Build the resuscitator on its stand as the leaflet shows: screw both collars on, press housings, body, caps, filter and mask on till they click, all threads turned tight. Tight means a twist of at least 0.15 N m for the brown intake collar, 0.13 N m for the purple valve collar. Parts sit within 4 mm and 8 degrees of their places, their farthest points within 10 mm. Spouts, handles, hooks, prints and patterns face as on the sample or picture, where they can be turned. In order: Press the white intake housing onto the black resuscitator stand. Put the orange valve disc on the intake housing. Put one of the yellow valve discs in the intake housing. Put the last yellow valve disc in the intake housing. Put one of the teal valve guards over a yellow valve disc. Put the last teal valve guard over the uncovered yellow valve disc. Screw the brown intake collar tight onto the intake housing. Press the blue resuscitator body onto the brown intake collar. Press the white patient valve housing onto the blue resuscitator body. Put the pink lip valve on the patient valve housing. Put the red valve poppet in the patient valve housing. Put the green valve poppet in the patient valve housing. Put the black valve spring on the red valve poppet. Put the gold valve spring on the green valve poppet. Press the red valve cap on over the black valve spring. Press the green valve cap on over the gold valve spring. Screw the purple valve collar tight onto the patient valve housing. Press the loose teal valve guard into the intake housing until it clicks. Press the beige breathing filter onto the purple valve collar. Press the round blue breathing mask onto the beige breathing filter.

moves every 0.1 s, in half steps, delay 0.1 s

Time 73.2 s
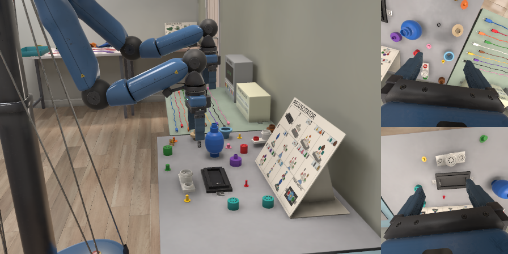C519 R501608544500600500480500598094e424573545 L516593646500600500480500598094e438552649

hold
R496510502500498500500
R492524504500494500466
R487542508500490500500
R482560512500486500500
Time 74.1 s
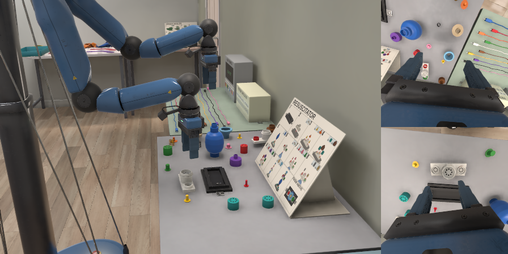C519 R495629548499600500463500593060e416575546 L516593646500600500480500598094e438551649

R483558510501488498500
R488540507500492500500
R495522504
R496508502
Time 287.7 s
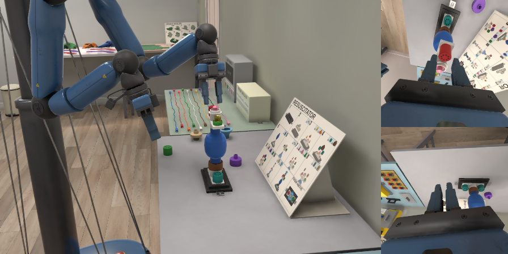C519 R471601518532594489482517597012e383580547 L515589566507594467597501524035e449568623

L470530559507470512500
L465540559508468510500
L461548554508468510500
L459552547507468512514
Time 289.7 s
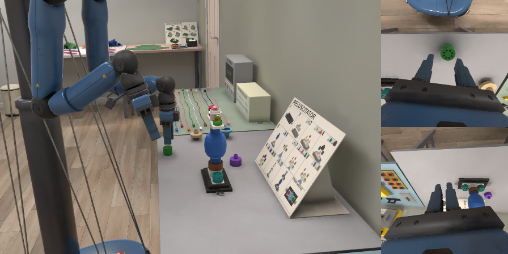C519 R471601518532594489482517597012e383580547 L473643617500600499508501600049e401582652

L495508504
hold
hold
hold
L500516500
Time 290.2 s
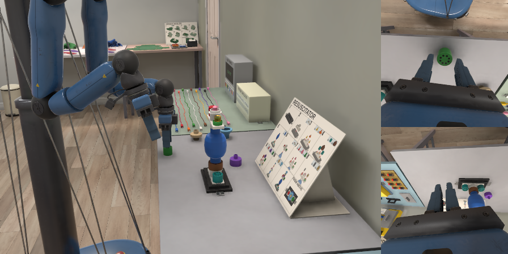C519 R471601518532594489482517597012e383580547 L471645618500600500505500600049e399582653

L502534501
L502538501
L500534500
L500522500
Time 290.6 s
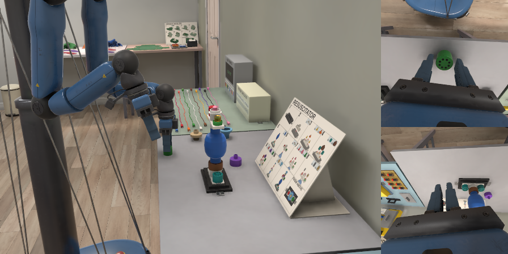C519 R471601518532594489482517597012e383580547 L471651618500600500505500600049e400582652

hold
hold
L500500500501500498460
L500500500500500500460
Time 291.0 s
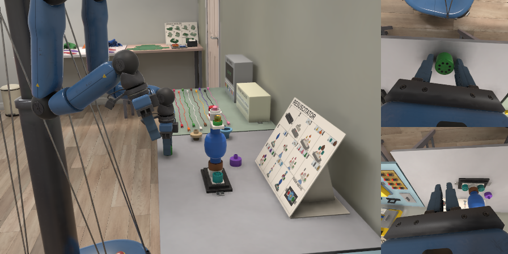C519 R471601518532594489482517597012e383580547 L471654618500600500505500600049e400582652

L498500499500500500460
L500500500500500500460
hold
hold
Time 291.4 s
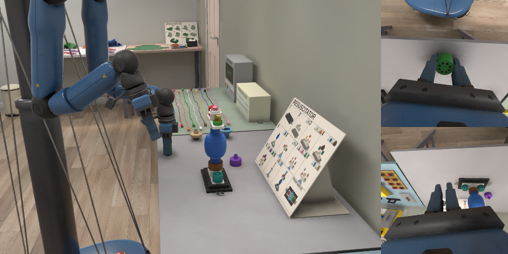C519 R471601518532594489482517597012e383580547 L471654618500600500505500600036e400582652

hold
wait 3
L501482498
L503462495500496500500
L513444487498490499500
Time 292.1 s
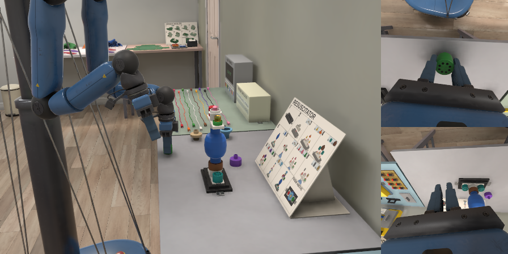C519 R471601518532594489482517597012e383580547 L472651618500600500504500600036e400582652

L525432478497484498500
L535422466494476498500
L544416457492472497500
L548416450491470496500
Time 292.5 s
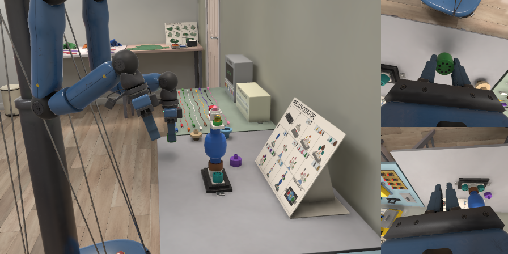C519 R471601518532594489482517597012e383580547 L478636612502600496489504599036e404582650

L549418449491468496500
L549420446491466496500
L548422443489466495500
L549424442489468495500
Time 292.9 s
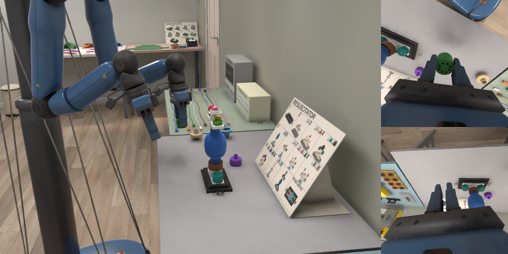C519 R471601518532594489482517597012e383580547 L489617600507599490465512593036e416582644

L548424440488470497500
L547424438488470497500
L547428435491470496500
L546430432491470496500
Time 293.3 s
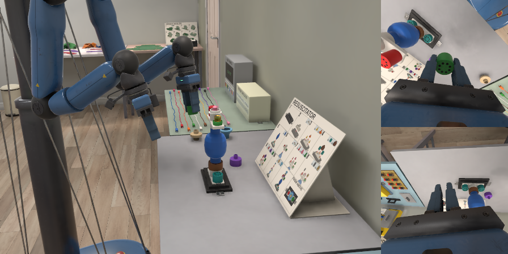C519 R471601518532594489482517597012e383580547 L500600586513598484445520581036e429579635

L545432429491470499500
L545438427493470500500
L546446422496470502500
L542456417500470507500
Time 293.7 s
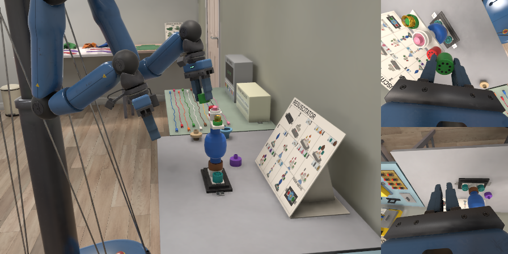C519 R471601518532594489482517597012e383580547 L510586570518597483427525564036e443572623

L539468413504470512500
L532486418506472516500
L521500427509474518500
L508514442512478518500
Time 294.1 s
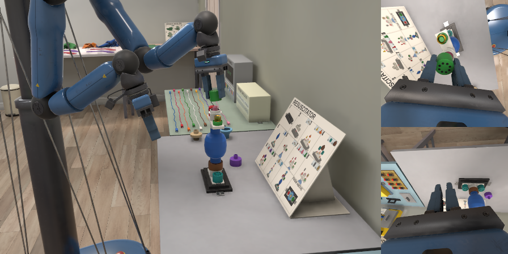C519 R471601518532594489482517597012e383580547 L518581552510599491413513547036e456557607

L501524460512482515500
L497528476508488510500
L496526488506494506500
L498518496
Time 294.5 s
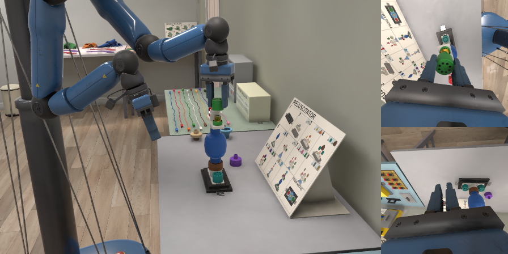C519 R471601518532594489482517597012e383580547 L518586543500600499407501536036e461545598

hold
hold
hold
L500502500
L500506500
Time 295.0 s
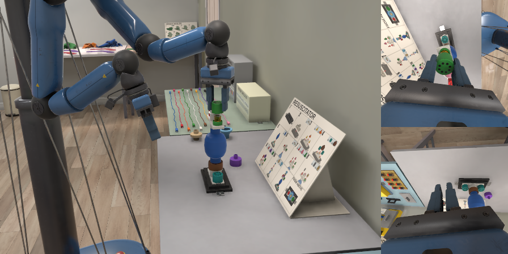C519 R471601518532594489482517597012e383580547 L518588543500600500407500536036e461545597

L499514502
L499522502
L499526502
L500526500
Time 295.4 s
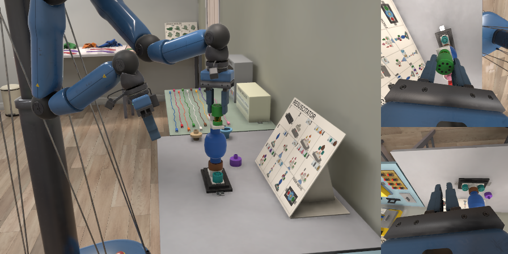C519 R471601518532594489482517597012e383580547 L518591543500600500407500536036e461545598

L500526500
L500526500
L500526500
L500524500
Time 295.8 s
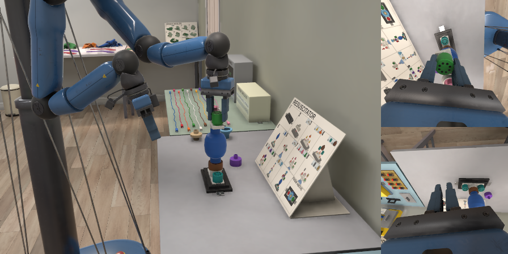C519 R471601518532594489482517597012e383580547 L518597543500600500407500536036e461546598

L499530502
L499538502
L499540502
hold
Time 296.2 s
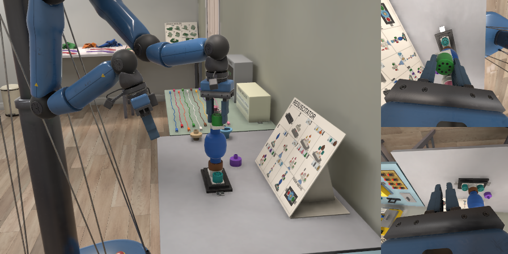C519 R470600519533594489482517597012e383580547 L518598543501600499407501536036e461545598

hold
L499524504
L499510504
L501502503
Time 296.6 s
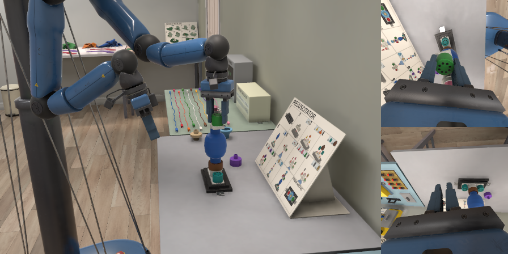C519 R470601519532594489482517597012e383580547 L518598543501600499407501536036e461546598

L499496502
hold
hold
hold
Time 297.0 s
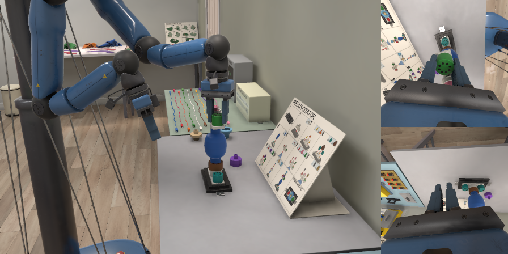C519 R471601518532594489482517597012e384580547 L518598543500600499407500536036e460547599

hold
L499496502502500501510
L499496502502500501506
hold
hold
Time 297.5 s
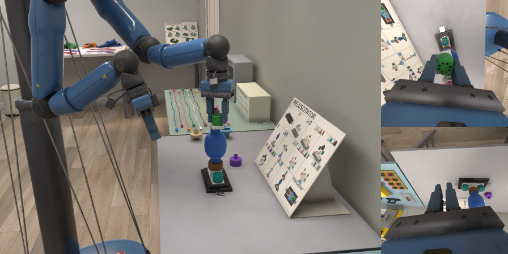C519 R471601518532594489482517597012e383580547 L518598543500600499407500536036e460547599

hold
hold
L500498500
L500486500
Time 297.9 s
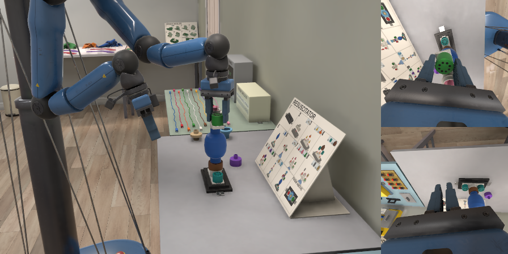C519 R471601518532594489482517597012e383580547 L518597543500600500407500536042e460546598

L500474500
L500464500
L504458505
L525456520500494500500
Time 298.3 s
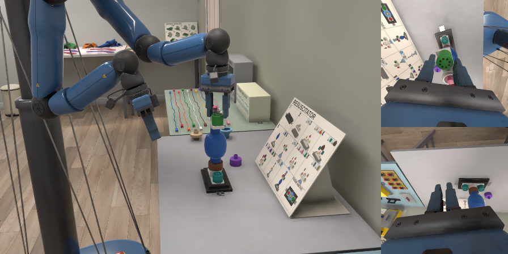C519 R471601518532594489482517597012e383580547 L518592543500600500407500536042e461546598

L546462539502490501500
L555488561502488501500
L554516580500486500500
L539540589500486500500
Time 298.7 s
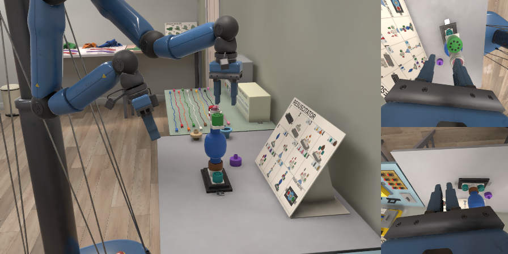C519 R471601518532594489482517597012e383580547 L526585551500600501405499530042e466543601

L524556589500488500515
L512564586500490500500
L506566584501492498500
L504568583501492498500
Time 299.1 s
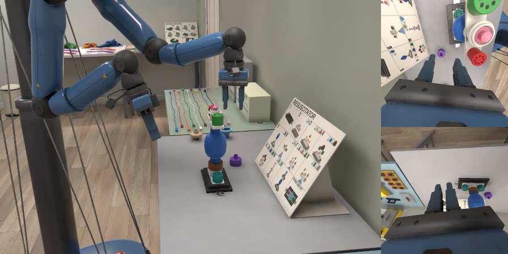C519 R471601518532594489482517597012e383580547 L533597571499600500402499521042e466551612

L507570582500490500500
L506570584500492500500
L503570584500492500500
L504570583500492500500
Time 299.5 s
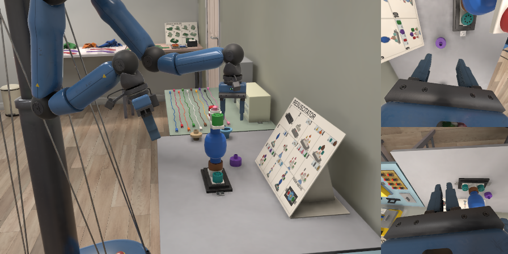C519 R471601518532594489482517597012e383580547 L534612589500600500401500515057e462560623

L505568581501492498500
L505564578501492498500
L504558573500494500500
L503550560500496500500
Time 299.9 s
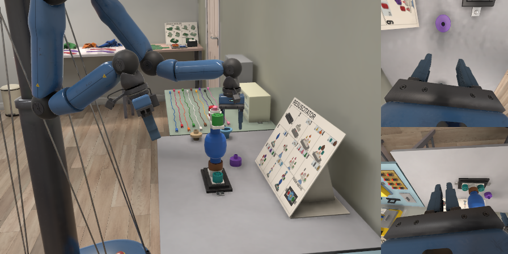C519 R471601518532594489482517597012e383580547 L535627608500600500400500508057e459565632

L504536544500496500500
L501518523
hold
L498500499501500498500
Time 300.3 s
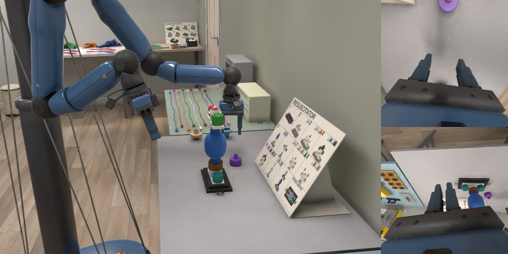C519 R471601518532594489482517597012e383580547 L536636618499600500400499506057e459566636

hold
B500500499
B500500490
B501500473
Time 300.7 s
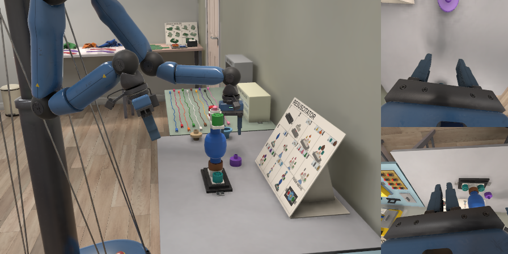C519 R471601518532594489482517597012e383580547 L536636617500600500400500506057e459566636

B501499456
B501499446
B501499442
B501499445
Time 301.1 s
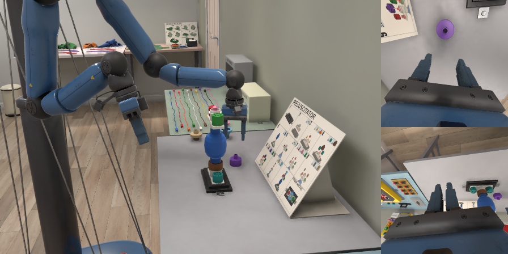C519 R461601508531594485494517598012e378580547 L538636599500600500402500518057e463566627

B501499455
B500500472
B500501489
hold
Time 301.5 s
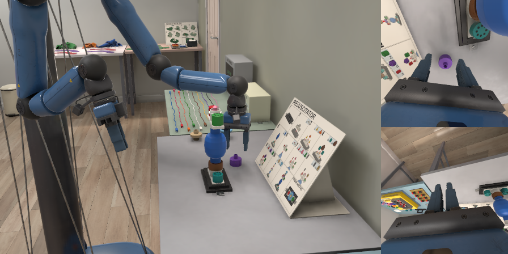C519 R449601498529594482507517598012e372580548 L537636577500600501405500531057e467566615

hold
hold
hold
L500500500
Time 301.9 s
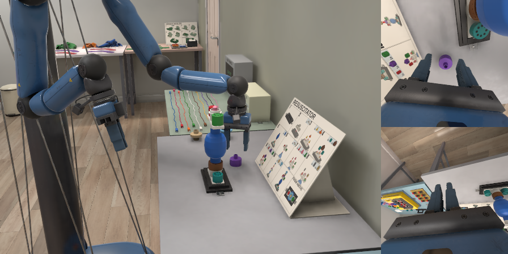C519 R449601499528594481507517598012e372580549 L537636578500600500405500531057e467566615

L499506512
L499514526
L500522539
L502524543
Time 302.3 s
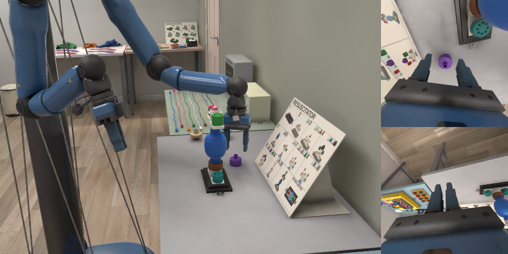C519 R449601498528594482508517598012e372580548 L537638580500600500405500531057e467567617

L502522533500498500500
L500520522
L500512510
hold
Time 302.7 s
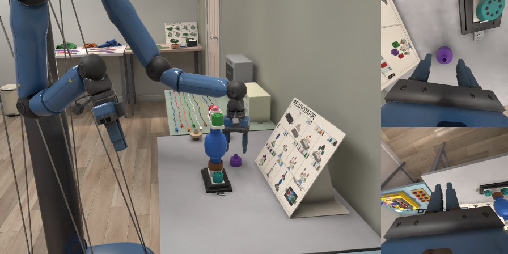C519 R449601498528594481508517598012e372580548 L537643588500600500405500530057e466568620

hold
hold
L500510500
L501522503
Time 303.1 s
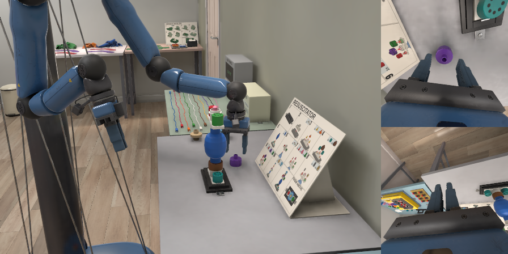C519 R449601498528594481508517598012e372580548 L537643588500600500405500530057e466568620

L501530503
L502536501
L500532500
L500522500
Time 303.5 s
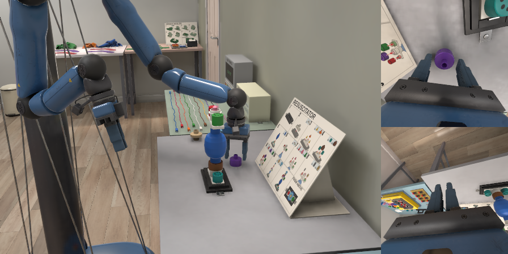C519 R449601498528594481508517598012e372580548 L538651588500600500405500530057e468567619

L500514500
hold
hold
L500500500500500500460
L500500500500500500460
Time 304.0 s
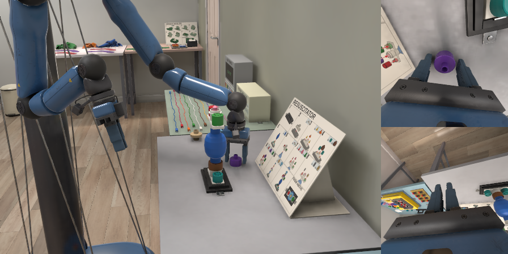C519 R449601498528594481508517598012e372580548 L538653588500600500405500530057e470566619

L500500500498500499460
hold
L499500502500500500460
L499500502502500501490
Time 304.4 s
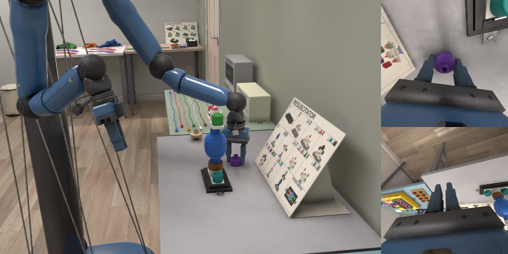C519 R449601498528594481508517598012e372580548 L538653588500600500405501530043e469566619

L500500500500500500490
L500500500500500500490
hold
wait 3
L501488496
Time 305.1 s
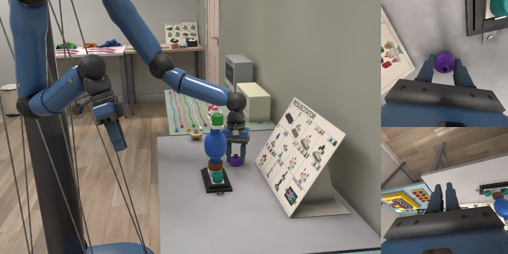C519 R449601498528594481508517598012e372580548 L538653588500600500405500530043e470566619

L502476489
L504470476
L506470463
L508472460
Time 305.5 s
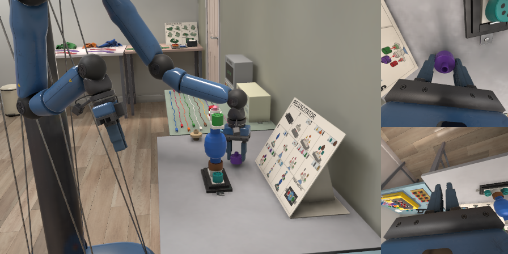C519 R449601498528594481508517598012e372580548 L538649586500600500405500530043e469566618

L509478465
L505488479
hold
hold
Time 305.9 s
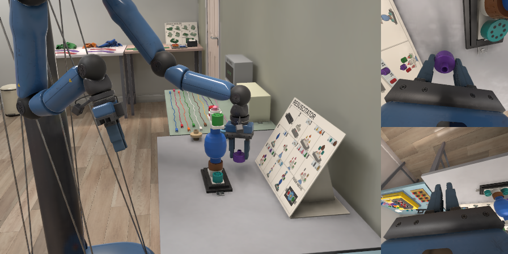C519 R449601498528594481508517598012e372580548 L540645578500600500405500530043e472562614

hold
hold
B500501501
B496503510
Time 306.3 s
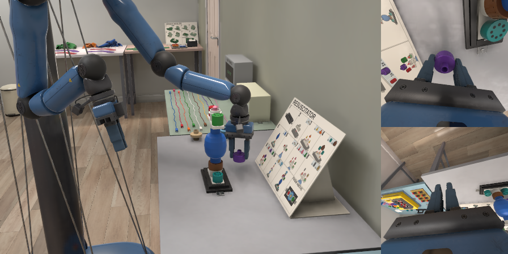C519 R449601498528594481508517598012e372580548 L540645579500600500405500530043e472562614

B490506527
B484509544
B480512555
B478514559
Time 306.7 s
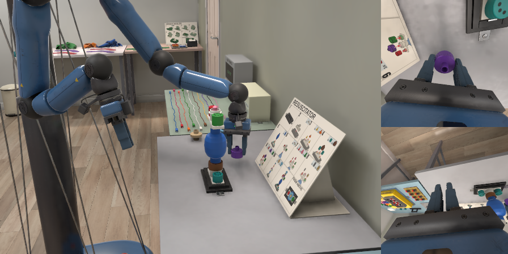C519 R454601506530594484500517599012e372580551 L538645593500600501403500523043e467562624

B480513556
B484510546
B489506530
B496502512
